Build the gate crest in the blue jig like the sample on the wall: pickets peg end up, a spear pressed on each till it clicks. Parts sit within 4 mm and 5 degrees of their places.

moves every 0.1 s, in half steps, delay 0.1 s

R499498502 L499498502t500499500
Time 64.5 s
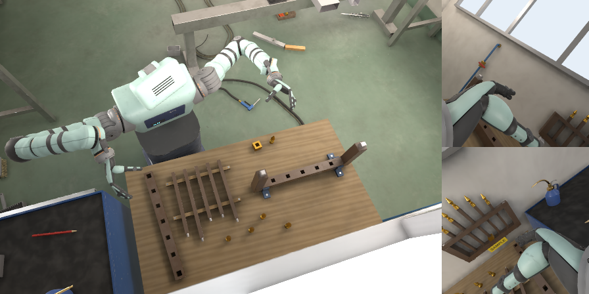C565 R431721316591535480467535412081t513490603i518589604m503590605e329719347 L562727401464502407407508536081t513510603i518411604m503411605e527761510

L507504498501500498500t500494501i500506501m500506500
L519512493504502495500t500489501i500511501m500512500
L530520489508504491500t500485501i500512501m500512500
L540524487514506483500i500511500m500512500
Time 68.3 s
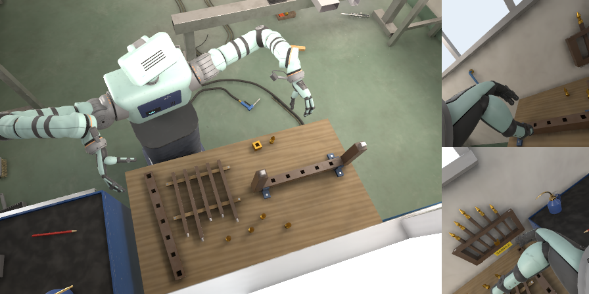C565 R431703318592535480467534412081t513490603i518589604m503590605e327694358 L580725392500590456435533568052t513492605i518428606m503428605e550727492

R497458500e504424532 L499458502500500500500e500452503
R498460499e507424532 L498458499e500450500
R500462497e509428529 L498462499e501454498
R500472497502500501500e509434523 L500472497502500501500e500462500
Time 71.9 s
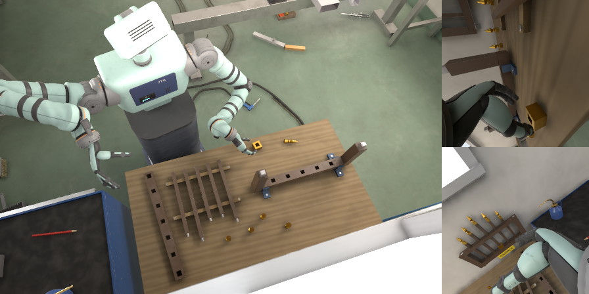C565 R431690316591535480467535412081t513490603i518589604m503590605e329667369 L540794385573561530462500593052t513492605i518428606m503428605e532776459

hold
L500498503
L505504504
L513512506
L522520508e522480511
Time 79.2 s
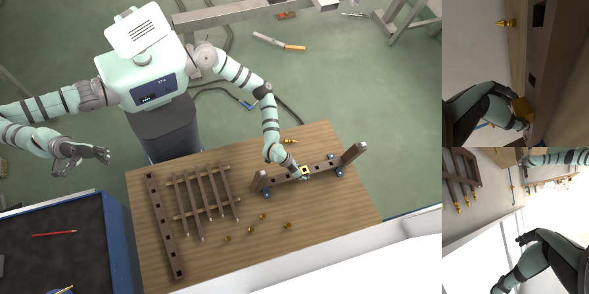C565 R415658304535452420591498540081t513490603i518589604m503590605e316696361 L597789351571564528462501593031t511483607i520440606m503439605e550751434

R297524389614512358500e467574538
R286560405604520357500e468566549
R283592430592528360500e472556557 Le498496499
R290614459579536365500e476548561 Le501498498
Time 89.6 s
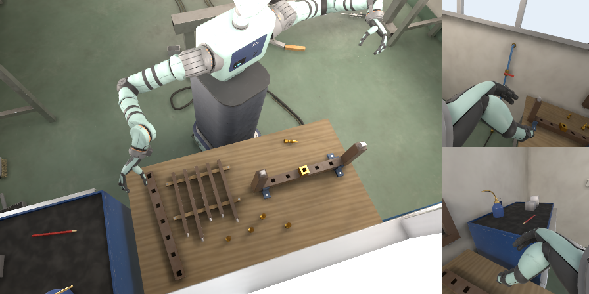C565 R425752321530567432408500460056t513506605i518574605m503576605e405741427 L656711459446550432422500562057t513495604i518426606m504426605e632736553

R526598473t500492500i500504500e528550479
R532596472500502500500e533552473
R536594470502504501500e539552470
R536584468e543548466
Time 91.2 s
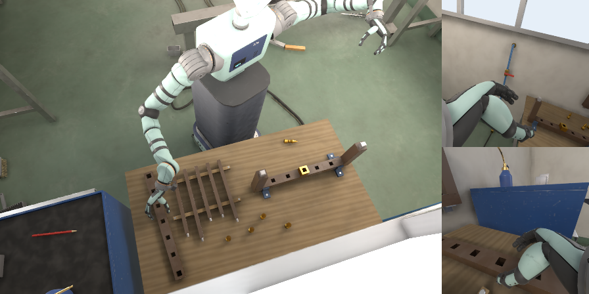C565 R439796304527568432407499463056t513505605i518573606m503574605e424764412 L656711459446550432422500562057t513495604i518426606m504426605e632736553

R507524477
R506516484
R504506493e506498490
hold
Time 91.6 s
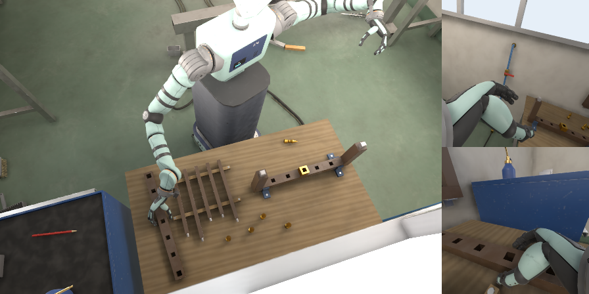C565 R441802299527568432407500463056t513505605i518573606m503574605e428766408 L656711458446550432422500562057t513495604i518426606m504426605e632736553

hold
hold
hold
hold
R497498500
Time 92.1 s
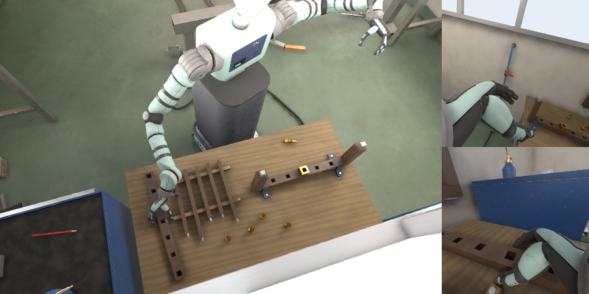C565 R441802299527568432407500463056t513505605i518573606m503574605e428765407 L656711459446550432422500562057t513495604i518426606m504426605e632736553

hold
R497498500
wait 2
Rt501506500i500494500m500494500
Rt502519500i500488500m500490501
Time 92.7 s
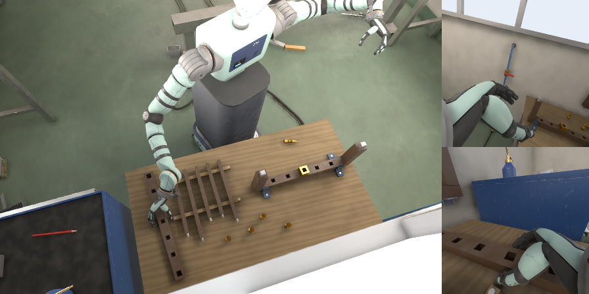C565 R441802299527568432407500463056t513505605i518573606m503574605e428765407 L656711459446550432422500562057t513495604i518426606m504426605e632736553

Rt502521500i501487500m499488500
Rt502520499i501486498m500487498
Rt502523496i501485497m500486496
Rt501524496i501485497m500486496
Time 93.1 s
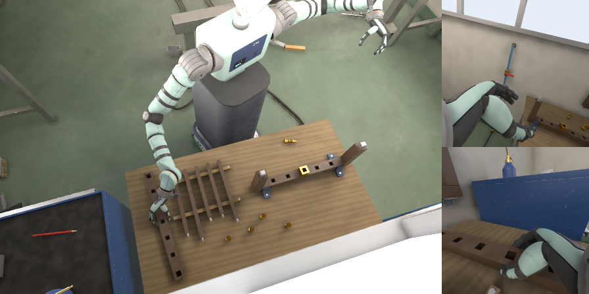C565 R441802299527568432407500463036t514516606i519564606m503565606e428765407 L656711459446550432422500562057t513495604i518426606m504426605e632736553

Rt499524496i501485497m500486495
Rt498524495m500486495
Rt496525495
Ri498486497m501486495
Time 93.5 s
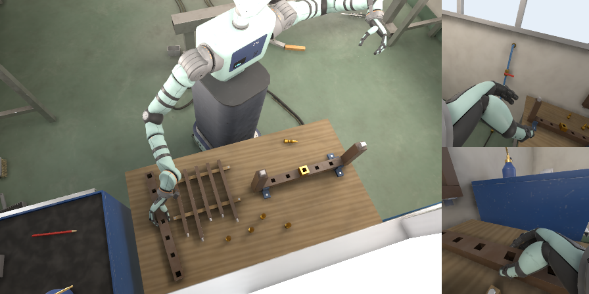C565 R441802299527568432407500463034t514515607i522562606m503562605e428765407 L656711459446550432422500562057t513495604i518426606m504426605e632736553

hold
hold
R499484502
R500466500
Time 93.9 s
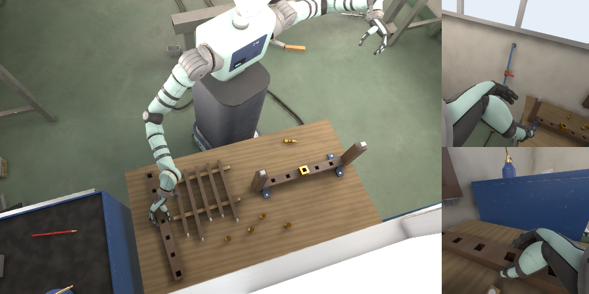C565 R441802299527568432407501463034t513515607i521561606m503562605e428765407 L656711459446550432422500562057t513495604i518426606m504426605e632736553

R504452501
R509442508499496502500e484484500
R528432514497490500500e479478500
R550426519497482500500
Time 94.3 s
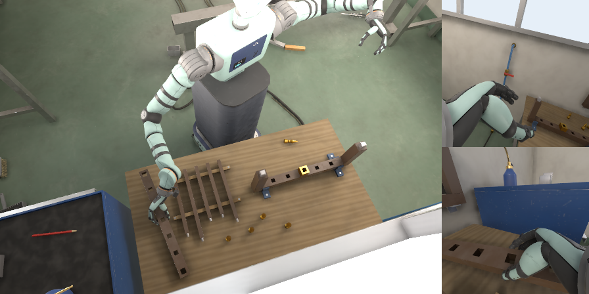C565 R442794299528568432407500462034t507514607i521559606m503562605e426763407 L656711458446550432422500562057t513495604i518426606m504426605e632736553

R568428522497476500500
R578432525497472497500e485480495
R583434526497470497500e487476491
R586438526500470497500e492476485
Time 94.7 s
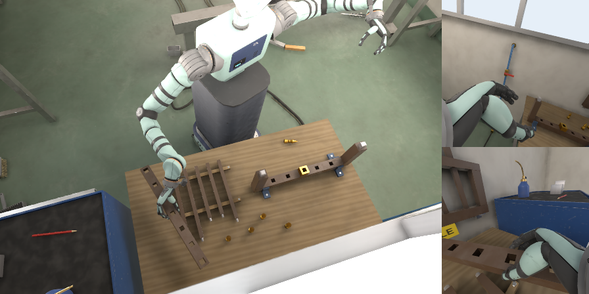C565 R456779303539567437415500448034t507514606i521559606m503562605e422759407 L656711458446550432422500562057t513495604i518426606m504426605e632736553

R586440526503470497500e497474476
R588440526503470497500e501474472
R590442527503470497500e505474467
R590444527504470495500e509474462
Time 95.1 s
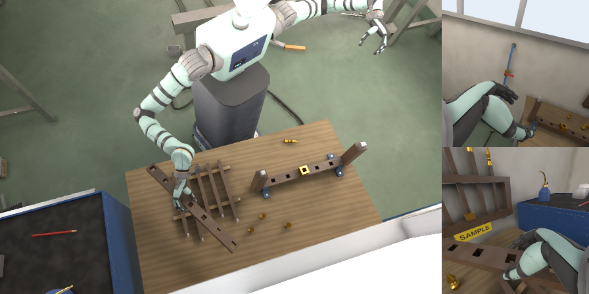C565 R476767309553567447428501430034t507514606i521559606m503562605e421754403 L656711458446550432422500562057t513495604i518426606m504426605e632736553

R590446527504470495500e512474458
R591446529504472495500e518472455
R593450530504472495500
R593452530505472497500
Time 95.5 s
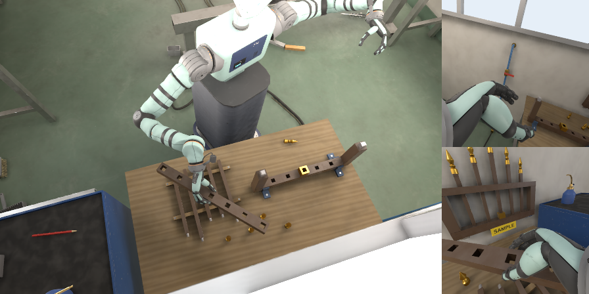C565 R496756315564567462445505417034t506514606i521559606m503562605e424748394 L656711458446550432422500562057t513495604i518426606m504426605e632736553

R593454530504472498500
R595458531503472497500
R598462534503472497500
R598464534504474498500
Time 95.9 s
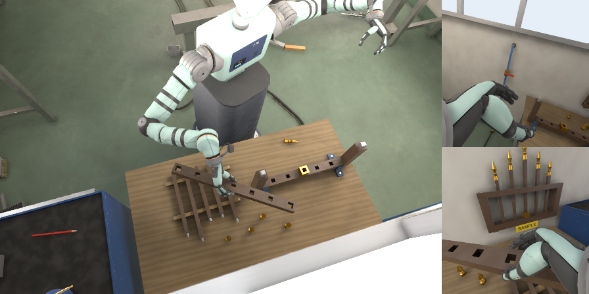C565 R517748321571567477463508408034t506514606i521559606m503562605e432743383 L656711458446550432422500562057t513495604i518426606m504426605e632736553

R596466535501474498500
R598470537501474498500
R599472538501476498500
R599474538501476498500
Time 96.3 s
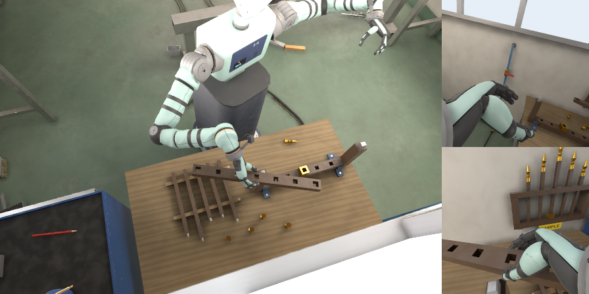C565 R539742329574567493481510402034t506514606i521559606m503562605e446742373 L656711458446550432422500562057t513495604i518426606m504426605e632736553

R601478539501476498500
R601482539498478499500
R599484541498478499500
R599486541498476499500
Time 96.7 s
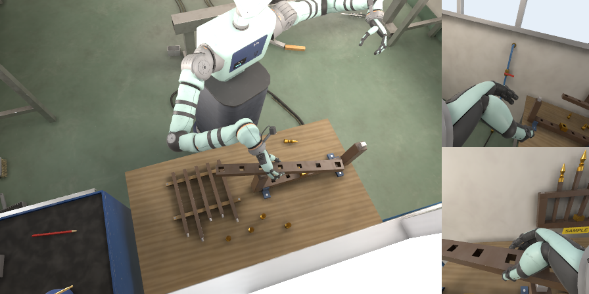C565 R561738337574567505498510401034t506514606i521559606m503562605e464742366 L656711459446550432422500562057t513495604i518426606m504426605e632736553

R601490542498476499500
R599494541498478499500
R592500537498480499500
R582506534500482500500
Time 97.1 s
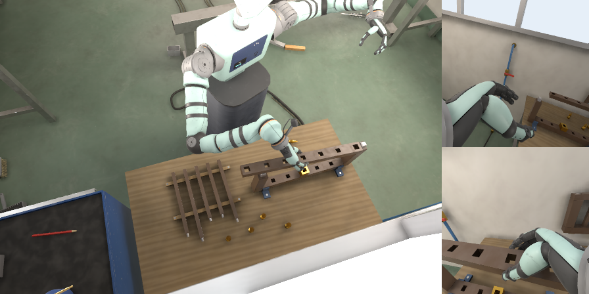C565 R584737346572567517515509402034t506514606i521559606m503562605e483742364 L656711459446550432422500562057t513495604i518426606m504426605e632736553

R557512525498488499500
R531516516498494499500
R510510506
R500500503501498498500
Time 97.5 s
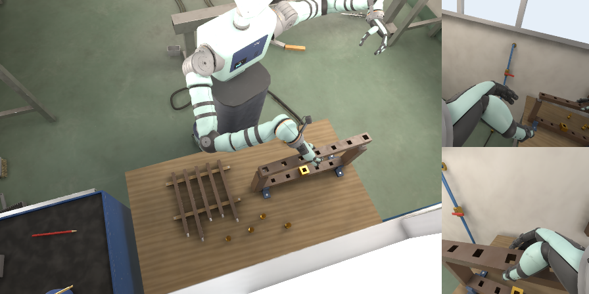C565 R597741352570568524524509403034t506514606i521559606m503562605e494743366 L657711459446550432422500562057t513495604i518426606m504426605e632736553

R497496500
hold
hold
R497496500501504498500
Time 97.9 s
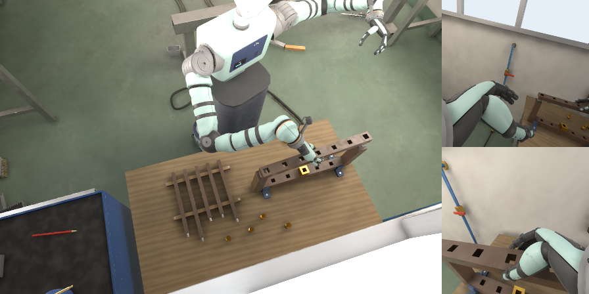C565 R598742352570567525525509404034t506514606i521559606m503562605e494744366 L656711459446550432422500562057t513495604i518426606m504426605e632736553

R496498499504506498500
R496500499507506498500
R497500497507504498500
R497500497507504498500
